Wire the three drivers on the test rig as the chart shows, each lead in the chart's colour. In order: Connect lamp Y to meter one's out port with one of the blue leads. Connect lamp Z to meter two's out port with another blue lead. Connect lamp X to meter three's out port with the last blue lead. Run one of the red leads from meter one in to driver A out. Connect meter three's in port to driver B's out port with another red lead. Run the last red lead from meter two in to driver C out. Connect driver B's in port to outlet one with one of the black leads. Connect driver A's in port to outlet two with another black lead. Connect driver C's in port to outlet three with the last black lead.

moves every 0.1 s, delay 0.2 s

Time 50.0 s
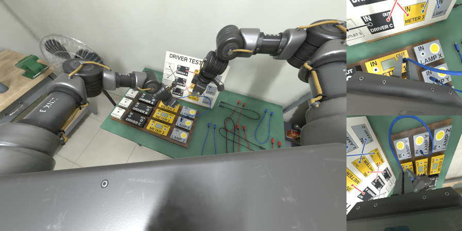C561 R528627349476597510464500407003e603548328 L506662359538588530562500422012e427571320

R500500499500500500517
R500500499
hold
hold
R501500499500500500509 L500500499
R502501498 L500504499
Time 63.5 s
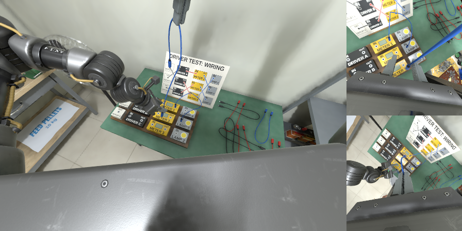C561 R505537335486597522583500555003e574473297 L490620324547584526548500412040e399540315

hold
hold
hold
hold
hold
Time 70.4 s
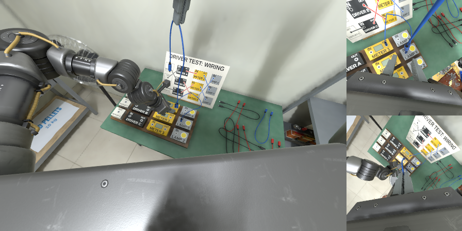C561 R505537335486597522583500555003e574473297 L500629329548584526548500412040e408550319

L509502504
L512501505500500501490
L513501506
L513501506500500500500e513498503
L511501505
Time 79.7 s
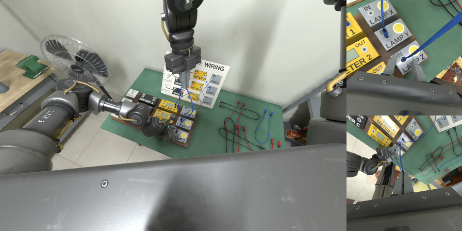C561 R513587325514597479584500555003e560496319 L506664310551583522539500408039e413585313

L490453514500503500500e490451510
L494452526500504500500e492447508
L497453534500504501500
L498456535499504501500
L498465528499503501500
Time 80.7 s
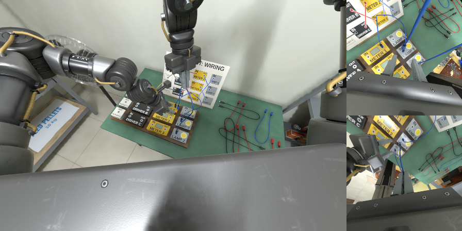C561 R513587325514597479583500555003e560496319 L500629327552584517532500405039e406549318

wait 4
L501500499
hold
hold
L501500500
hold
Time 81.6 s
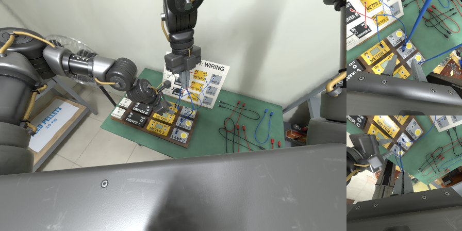C561 R513587325514597479583500555003e560496319 L500629327552584517532500405039e406549318

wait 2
L502502500500497501500
L504504501500494501500
L507507502501490500500
L509508503501488500495e516505506
L511507504500490500500e519502505
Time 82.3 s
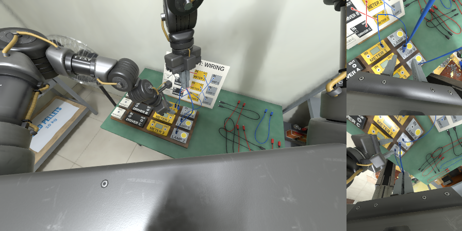C561 R513587325514597479583500555003e560496319 L501630327551584519535500406039e408549319

L512504506500494500491
L513502506
L513500506
L511500505
L508500503
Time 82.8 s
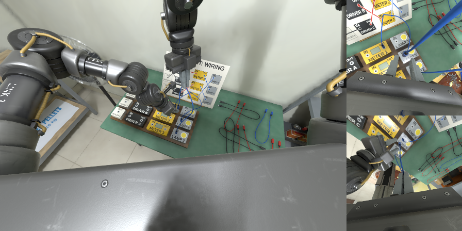C561 R513586325514597479583500555003e560495318 L506632330548584526548500412030e415551321

L505500501
L502500500
hold
L500500499500500500470
hold
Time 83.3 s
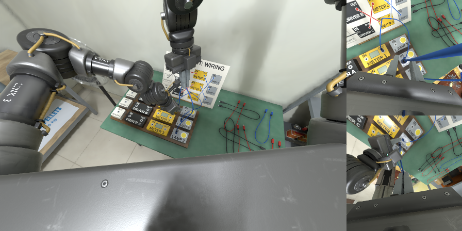C561 R513586325514597479583500555003e560495318 L509632332548584526548500412030e419551322

hold
hold
hold
hold
hold
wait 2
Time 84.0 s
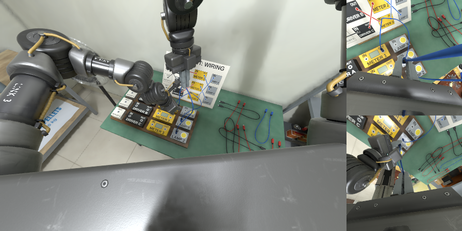C561 R513586325514597479583500555003e560495318 L509633332548584526548500412012e419551322

hold
R502510500500496500500 L497506502501497499500
R504523501500490500500 L492515504501494498500
R506544504500482500500 L484529509502488496500
R507559506500475500500 L478539513504483494500e477541490
R509567506500472500500 L475545514504482494500
R510564505500473500500 L478543512504484496500
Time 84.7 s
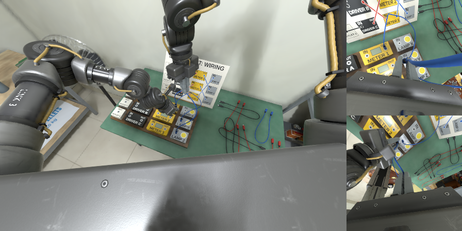C561 R515598327518597481573500569003e558500322 L505640335547582533557500418012e415558321

R513554501500478500500e489530512 L487536506503489498500
R515542498500483501500e495524509 L495529501
R513529496501489501500e499516506 L500520499501498499500
R509518496501493501500 L501512498
R504508498 L500505499
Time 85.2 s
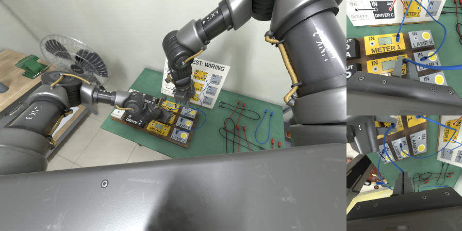C561 R520625328524596488542501591003e552517328 L498659338543578546572500431012e408578314

hold
hold
hold
hold
L501500499
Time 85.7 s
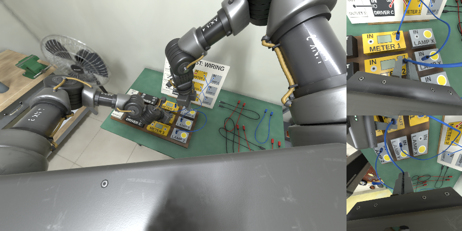C561 R522630328524597491537500593003e552520330 L498662339544577546573500431012e408581313

hold
hold
R500500499500500500517
hold
R501500499
hold
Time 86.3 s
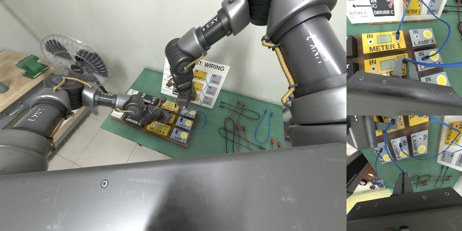C561 R522630328524597490537500593003e551520330 L498662338544577546573500431012e407581313

R501500499500500500510
R502500499 L501503499
R503501498e504505502 L501507499
R505500497e506503502 L501509499
R507496496e508499501 L501509500
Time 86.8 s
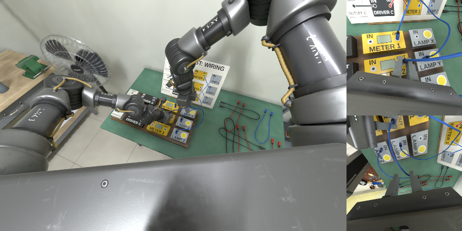C561 R522630328524597490537500593028e552520330 L498662338544577546573500431012e407581313

R507485497500501500500 L501507499
R506474498498503500500 L501506499
R514473498495509501500 L500506499
R526482498491517502500 L500507499
R541496497487524502500 L501507499
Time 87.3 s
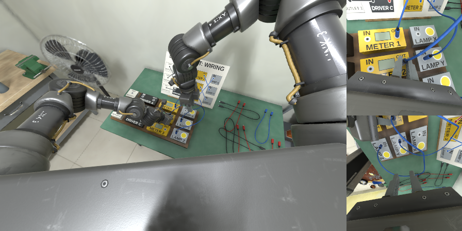C561 R525625326523597489538501592028e556517329 L498667338544577546573500431012e408584312

R550506497484529502500e570526504 L502508500
R556512497484532502500e576532499 L502511500
R556514497486532501492e571533493 L502513500
R556516497488532500500e567530486 L502513500
R555517497489532499500 L502512500
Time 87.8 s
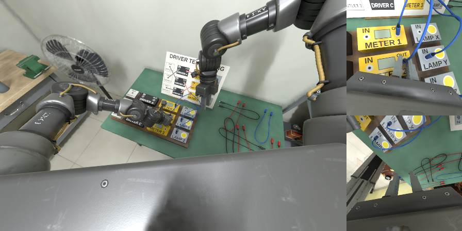C561 R542622326512593464568519571028e586523331 L498669339544577547573500431012e408586312

R556518498491532498500 L501513500
R555519499493532498500e557527472
R555519501495531497500e555527468
R556520502496532496500e549522466 L501512499e506502501
R555519503498530495500
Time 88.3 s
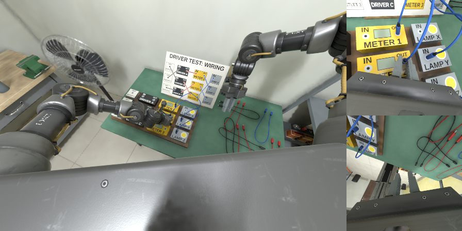C561 R572631325484584448595527514020e617537321 L498670339544576548573500432012e408588312

R554519503499529495500
R556520503500528494500
R557521503502527492500e531516465
R558521503503523491500
R558522503504521490500
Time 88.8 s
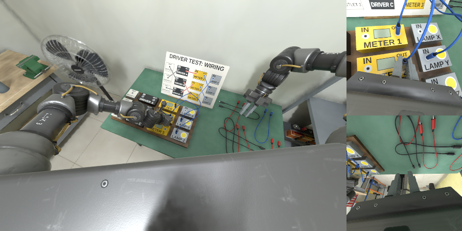C561 R597639325466583457592520466020e638546304 L498671339544576548573500432012e408587312

R557525503504516489500
R555528502505512488500e511513482
R548533500505505488500
R541539496504499487500
R529536496503496489500e499517499
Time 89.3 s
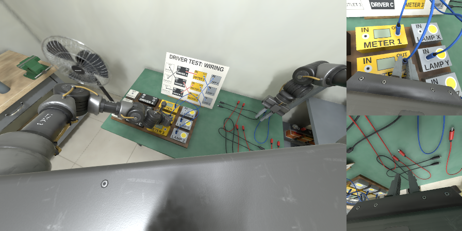C561 R629653325469592476575508435020e647553291 L498671339544576548573500432012e408588312

R517527497502495493500
R509516498501496496500
hold
hold
hold
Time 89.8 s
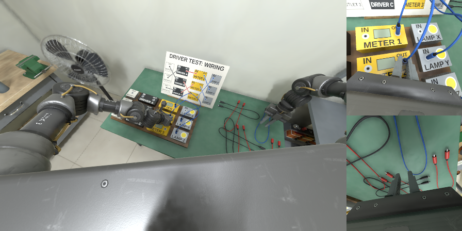C561 R642666323484596479578500438020e647559290 L498670339544576548573500432012e408587312

hold
hold
hold
R500501503
R500502504
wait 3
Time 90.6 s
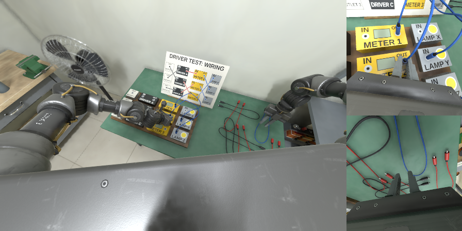C561 R642667323484597480578500438020e647560291 L498670339544576548573500432012e408587312

hold
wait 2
R501510501 L501506499
R501521500 L501502499
R501531499500501500500 L501500499
R501533499
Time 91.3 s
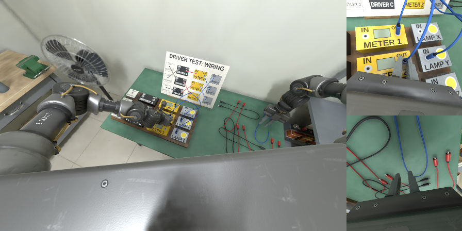C561 R642668324484597480578500438020e647560291 L498670339544576548573500432012e408587312

R501528499 L501499498
R500520499
R500512499
R500507499
hold
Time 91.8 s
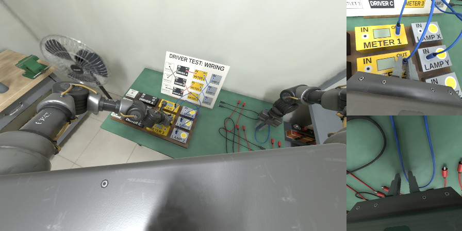C561 R643682322484596479578500437020e642569294 L498670338544577546573500431012e408586311

hold
hold
R500500499500500500480
hold
hold
hold
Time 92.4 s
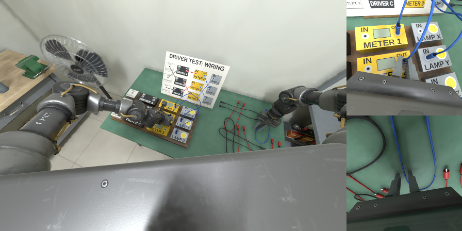C561 R643684323484597480578500437020e642570295 L498670338544577546573500431012e409586311

hold
hold
hold
hold
hold
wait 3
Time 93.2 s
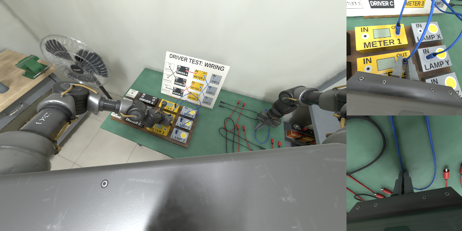C561 R643684323484597480578500437003e641570295 L498670338544577546573500431012e409586311

R500500497
R500499497
hold
hold
hold
L501499498500500500510
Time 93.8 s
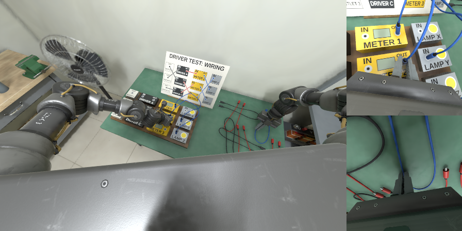C561 R643684322484597480578500437003e642570294 L498670338544577546573500431012e409586311

L501499498500500500508
hold
hold
L499500500500500500510
R500497500
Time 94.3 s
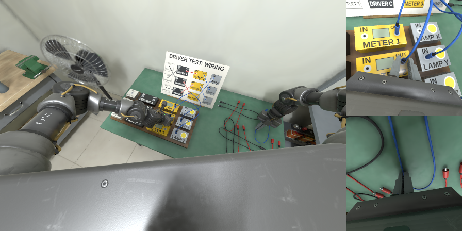C561 R643684322484597480578500437003e642570294 L498670338543577546573500431020e409586312

R500493500 L499500500500500500518
R501487501 L499496499
R502481503501500501500 L498489497
R503475506501501502500 L496480495
R506468508501503502500 L493472493e491479505
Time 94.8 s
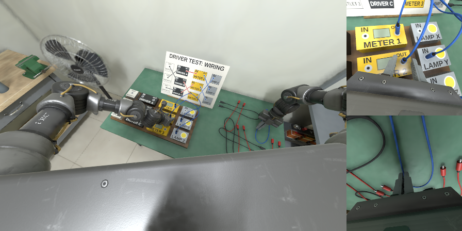C561 R643680322484597480578500437003e643568293 L498669338543577546573500431038e408586311

R507462512502504503500 L491465491500501500500e489472506
R509456515504504503500 L492460491499503500503e490466507
R511450519506504503500 L496455494498506501500
R513443522507505504500 L500450499497508502500
R514438526508506504500 L504447502497510503500e504444512
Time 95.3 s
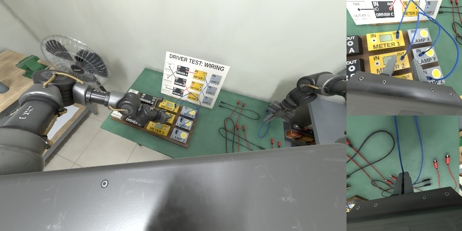C561 R646662328479597485574506433003e647559290 L494653334545577545571500430041e403576314

R515437529510506504500 L506448504496511504500
R516438531511506504500 L506448505496510505500
R515440531512505504500 L504453503497508505500
R513443531513505503500e498478499 L502465502498506504500
R512443531514504502500 L501478501
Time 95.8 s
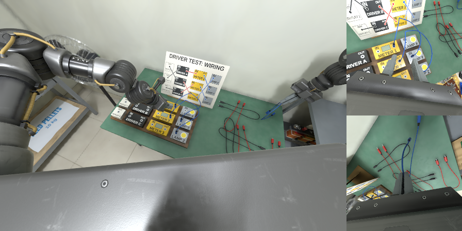C561 R654631342472596504566523429003e650548284 L496627336547582533559500419041e405549318

R509443530514503502500 L500490501499501501500
R506443528515501501500e499480497
R502444527515499501500e499479496
R497444525515497501500
R491442522515495501500
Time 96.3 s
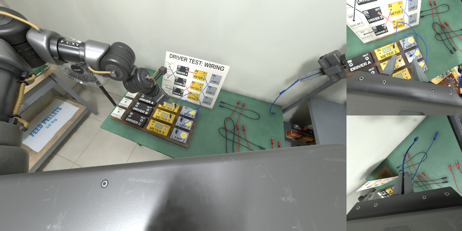C561 R659602357469591529562542434003e650538284 L496619336545584530555500417041e406539318

R486442519515494502500
R479441516515491502500e500483490
R478449513514491502500e500484492
R485468507
R494489502503498501500
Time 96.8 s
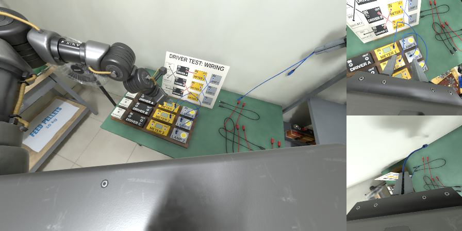C561 R652573367462579547567559455003e649528281 L496619336545584530555500417041e406539318

hold
L501500500
hold
hold
hold
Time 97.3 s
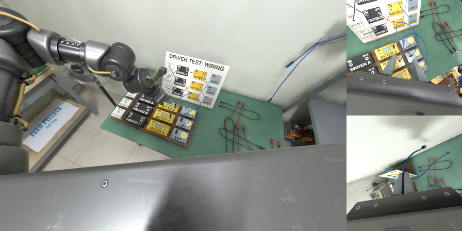C561 R650568369460577550567562460003e649526279 L496619336545584530555500417041e406539318

R499499499 L499499499
hold
hold
L500500500
hold
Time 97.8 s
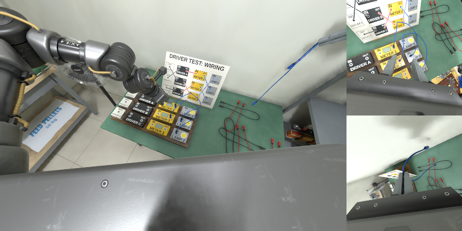C561 R650568369460577550568562460003e650526280 L496619336545584530555500417041e407539318

hold
hold
R483476502506493501500
R466454505512487502500e499487494
R452445502514482503500e498483494
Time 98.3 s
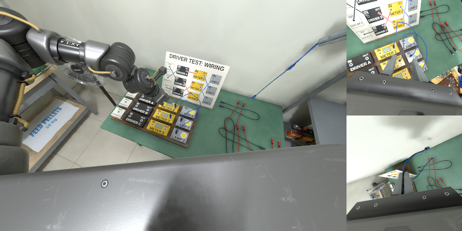C561 R650568369460577550567562460003e650526279 L496619336545584530555500417041e406539318

R446450497512480503500
R440456492511478502500e497486497
R437462488510476500500e496486498
R434470485508475499500e494486501
R432476483506474497500
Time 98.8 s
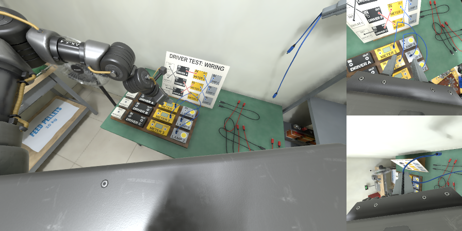C561 R624543368440564548572569498003e649519277 L496619336545584530555500417041e407539318

R429483481504475494500
R426487480504475492500
R425492480503475490500
R425495481502476488500
R425498483503477485500
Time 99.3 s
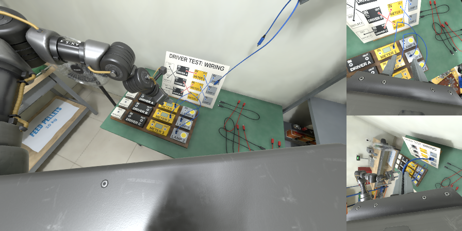C561 R589533359430567526571560536003e644511280 L496619336545584530555500417041e406539318

R427501486504479483500e458465525
R428502488505481482500e451462524
R428501489506483482500e444462523
R432502491506485483500e441467520
R437502493507487484500
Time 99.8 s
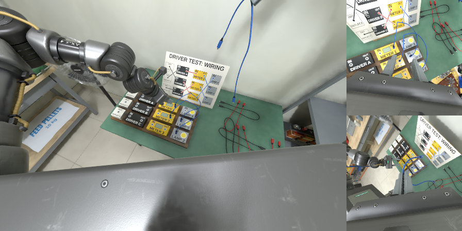C561 R551533352447584507566537565003e624496292 L496619336545584530555500417041e406539318

R445501495507489486500
R451501496507490488500
R459501497507492490500
R465501497506494491500
R472501497505495493500
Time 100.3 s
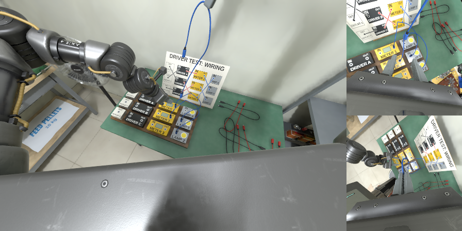C561 R523534349469595508557512581003e595481300 L496619336545584530555500417041e407539318

R479500498504496495500
R486500499503498497500
R493500499502499498500
R498500499
R500499499
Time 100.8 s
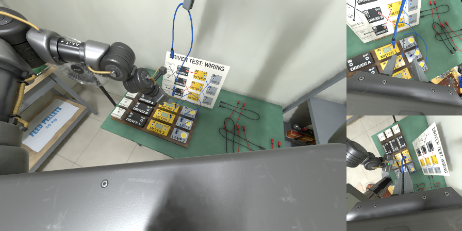C561 R510534348478597513553501585003e578476300 L496619336545584530555500417041e407539318

hold
hold
hold
hold
hold
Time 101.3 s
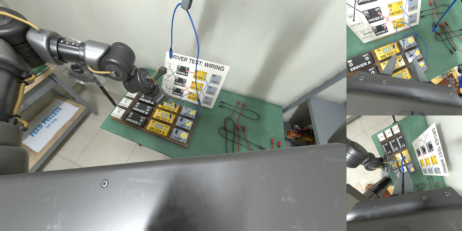C561 R510534348478597513552500585003e576476300 L496619336545584530555500417041e406539318

R502500499
hold
hold
hold
hold
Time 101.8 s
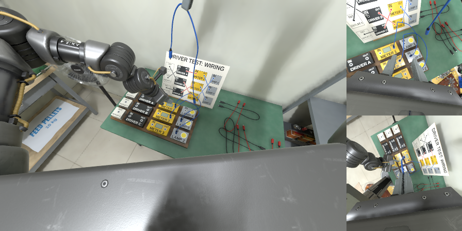C561 R510534348478597513552500585003e577476300 L496619336545584530555500417041e407539318

hold
hold
hold
hold
hold
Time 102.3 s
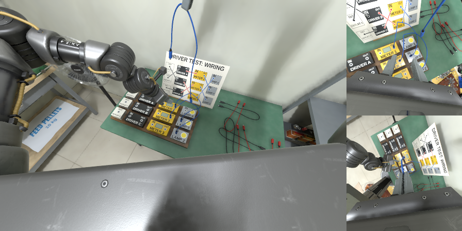C561 R510534348478597513552500585003e577476300 L496619336545584530555500417041e407539318

hold
hold
hold
hold
hold
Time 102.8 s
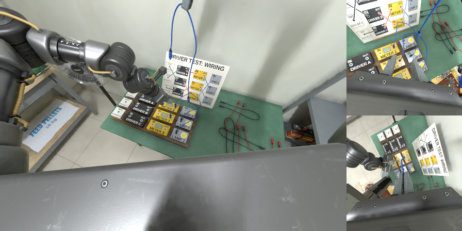C561 R510534348478597513552500585003e577476300 L496619336545584530555500417041e407539318

hold
hold
hold
hold
hold
